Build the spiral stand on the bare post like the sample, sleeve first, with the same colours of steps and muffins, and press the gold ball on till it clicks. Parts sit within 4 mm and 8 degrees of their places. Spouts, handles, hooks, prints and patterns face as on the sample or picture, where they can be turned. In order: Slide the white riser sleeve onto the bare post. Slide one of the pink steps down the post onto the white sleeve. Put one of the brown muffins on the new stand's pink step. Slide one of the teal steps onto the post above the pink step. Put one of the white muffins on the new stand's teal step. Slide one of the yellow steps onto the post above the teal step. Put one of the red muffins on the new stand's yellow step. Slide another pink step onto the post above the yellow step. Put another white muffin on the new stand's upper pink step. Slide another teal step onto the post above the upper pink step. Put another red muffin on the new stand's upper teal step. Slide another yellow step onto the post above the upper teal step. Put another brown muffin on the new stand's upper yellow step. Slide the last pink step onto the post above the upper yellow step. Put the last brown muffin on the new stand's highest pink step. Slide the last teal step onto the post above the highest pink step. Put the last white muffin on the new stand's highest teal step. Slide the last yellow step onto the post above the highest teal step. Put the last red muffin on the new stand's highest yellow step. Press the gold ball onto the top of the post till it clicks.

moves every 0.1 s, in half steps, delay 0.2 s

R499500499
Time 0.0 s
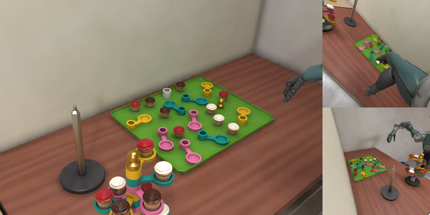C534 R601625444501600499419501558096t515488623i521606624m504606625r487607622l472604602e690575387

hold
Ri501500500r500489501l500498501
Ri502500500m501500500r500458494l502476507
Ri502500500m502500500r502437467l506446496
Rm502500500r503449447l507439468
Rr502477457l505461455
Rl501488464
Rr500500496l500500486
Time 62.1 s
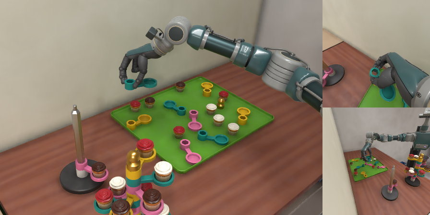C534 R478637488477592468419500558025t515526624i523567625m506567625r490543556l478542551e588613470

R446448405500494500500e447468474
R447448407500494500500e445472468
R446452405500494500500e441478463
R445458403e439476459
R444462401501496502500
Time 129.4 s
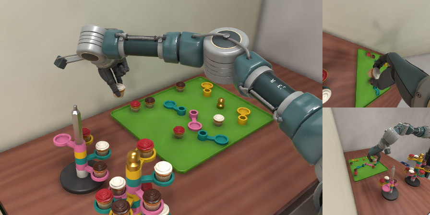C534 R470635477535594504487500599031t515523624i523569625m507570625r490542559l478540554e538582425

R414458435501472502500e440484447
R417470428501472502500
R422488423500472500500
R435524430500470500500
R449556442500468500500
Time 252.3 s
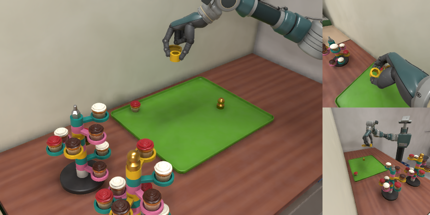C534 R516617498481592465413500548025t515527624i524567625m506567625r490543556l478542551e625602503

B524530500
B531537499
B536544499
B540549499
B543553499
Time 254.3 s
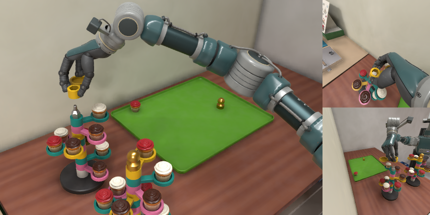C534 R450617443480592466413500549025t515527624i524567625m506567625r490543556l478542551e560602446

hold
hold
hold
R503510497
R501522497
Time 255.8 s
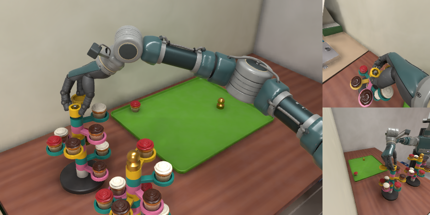C534 R450632442480592466413500550025t515527624i524567625m506567625r490543556l478542551e561609449

Rt503520494i498489497
R503498497502502499500
hold
hold
R503500497t502515496i499491498m500493498
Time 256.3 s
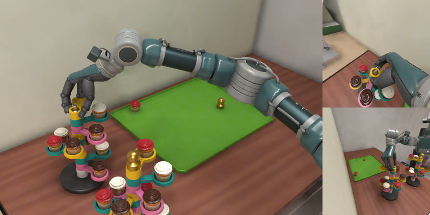C534 R450633442480592466414500550025t516526624i524567625m506567625r490543556l478542551e562610450

Rt501505499i500497499m500498499
Rt500499500i500501500m500501500
R501500497t500499500i500501500m500501500
Rt500498500i500502500m500502500
Rt500498500i500502500m500502500
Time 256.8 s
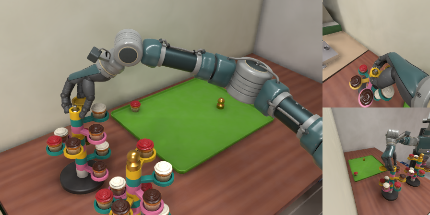C534 R450633442480592466414500551028t516525624i524568625m507568625r490543556l478542551e562610450

Rt500495500i500505500m500505500r500499501l500499501
R503496497t500491500i499509500m500508500r500499502
R503484497t499493500m500507500r500498506l500499504
R504470500r500499504l501499504
R510462520501504502500r500497504l501499506e504482499
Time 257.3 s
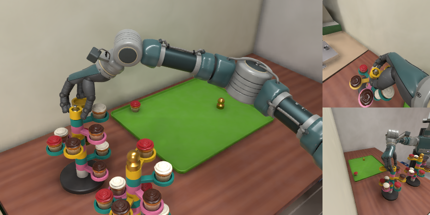C534 R450632442480592466414500551045t516517624i524577625m507577625r490542558l478540552e561610450

R519462544499510503500r500498504
R530472572498520501500l500499504
R539486590498526501500l500500502
R542502598498532501500r500501501
R545518601499534503500r500501501
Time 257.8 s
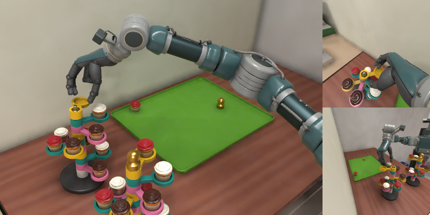C534 R454625456475592468420500561048t515515624i523578625m507578625r490539564l478539559e566607452

R544534597499536503500r500501501e543514524
R545544594501536502500
R543550590500534500500r500500501
R542558587498534501500
R539562586499534503500
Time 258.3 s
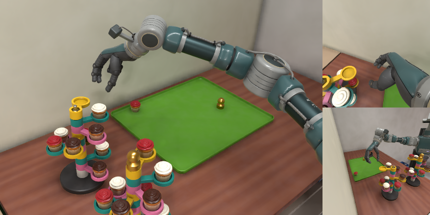C534 R465634481465591476443499582048t515515624i523578625m507578625r490540566l478539559e576611458

R539564586499534503500
R539566584501534502500
R538568582501534502500e508518505
R537568580501534502500
R538566582499536503500
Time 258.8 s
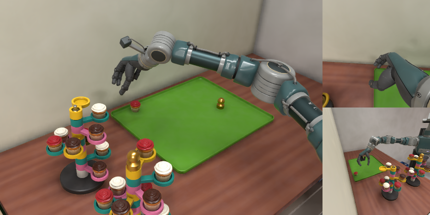C534 R473649502459590486466500594048t515515624i523578625m507578625r490540566l478539559e581616461

R538568582499536503500
R535570579501536504500
R528566568501534504500
R521558556501528502500
R514546535500520500500
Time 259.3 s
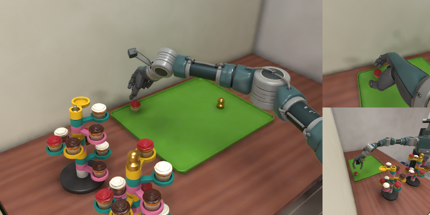C534 R481667524454589499497500600048t515515624i523578625m507578625r490540566l478539559e580622461

R509534518502512499500
R506518504
R504506499
hold
hold
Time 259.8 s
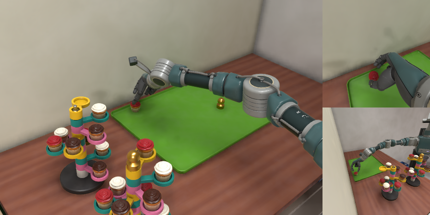C534 R483677532454588505509499600048t515515624i523578625m507578625r490540566l478539559e574627458

hold
R503508497
R503518497498500501500
R503530497
R503534497
R502530495e486510492
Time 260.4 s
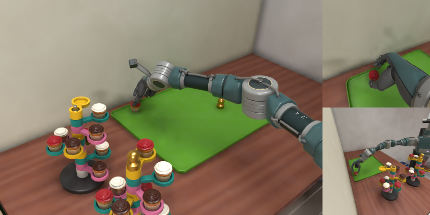C534 R483680532454588504510500600048t515515624i523578625m507578625r490540566l478539559e574628458

R502520495
hold
R502502495
hold
hold
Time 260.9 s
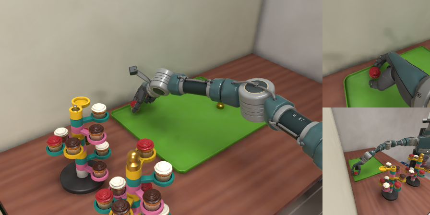C534 R483686532454588504509500600048t515515624i523578625m507578625r490540566l478539559e572630457

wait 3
R505498496t500506500i500494500m500495500
R505500496t500510500i500489500
Rt500505500i500495500m500495500
R502498495503500501500t500501500i500498500m500495500
Rt500499500i500501500m500495500
Rt500504499i500496499m500499499r500500499
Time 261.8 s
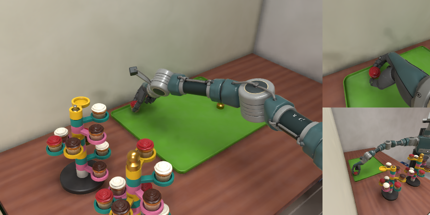C534 R483686532454588504509500600037t515521625i524572626m507573625r490540566l478539559e572630457

Rt501509498i500494499m500499499r500500497l501500497
Rt500506499i500496499m500501499
R503494497m500499500r500500497
R502490495r500500497l500500498
R502478493i499496500
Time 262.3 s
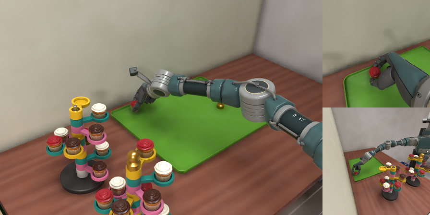C534 R483686532453588505509499600034t515522624i524571625m507571625r490540564l479539557e573630458

R500464489r500501498l500501498
R494444472500496500500t501505500m500498500
R485428450500490500500t501506499r500501499
R477416434500486500500i500495499r500501499l500500499
R472414427500484500500t501507499m500498499
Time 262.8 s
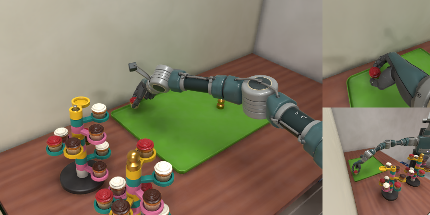C534 R482678528453588504508499600033t515522624i524571626m507570625r490541560l479540554e576625459

R466418423500482500500r499501499
R466420423500482500500m500497499e501472497
R465422421500482500500r500501499e492468495
R467422420500482500500i499495499l500501499
R465424419500482500500
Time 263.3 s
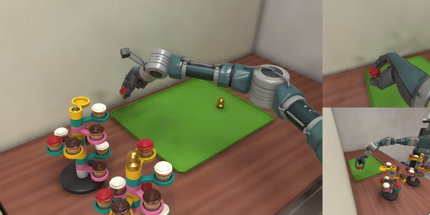C534 R475659512453588499495499600032t515523624i524570626m507570625r490542559l478540554e579619460

R462424418498482501500r500500499
R461426416498482501500t502507499
R461426416500482500500
R461428416500482500500
R459432415500480500500e460466475
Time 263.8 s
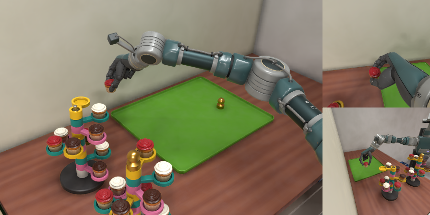C534 R465640492454588491479499598032t515523624i524570625m507569625r490542558l478541553e575612458

R460438413500478500500
R459446411500474500500
R463470416500472500500
R469490426500474500500
R480510448500484500500
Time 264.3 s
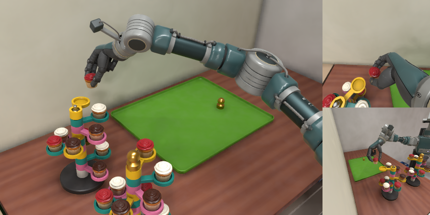C534 R455624470457588483462499592031t516523624i524570625m507569625r490542558l478541553e567605452

R490516468500492500500
R498514484t500507499r500500499
R502506493
hold
hold
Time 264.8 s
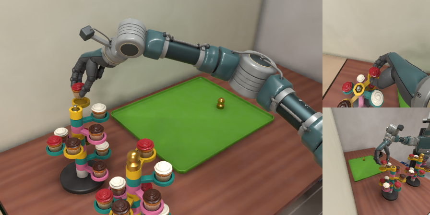C534 R450625458460589477450499587031t516523624i524570625m507569625r490542558l478541553e563606450

hold
hold
hold
R504500499
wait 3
R501508497499498503500
